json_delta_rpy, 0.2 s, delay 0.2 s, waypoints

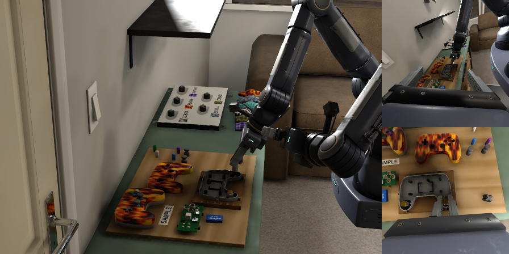R 467 15 904, 47 -1 -89, 0 -100 0, 13. L 323 346 1132, 44 -86 -26, -86 -31 -40, 110. Base. Camera 358 1631 1700, 14 -91 -39, -99 -15 1

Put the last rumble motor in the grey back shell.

{"right": {"position": {"x": 0.0, "y": 0.0, "z": -4.0}, "rotation": {"roll": 0.1, "pitch": 0.1, "yaw": 0.1}, "grip": 0.00}, "left": {"position": {"x": 0.1, "y": -0.6, "z": 0.3}, "rotation": {"roll": 0.1, "pitch": -0.1, "yaw": 0.0}}, "base": {"forward": 0.3, "left": 0.5, "turn_left": 0.0}}
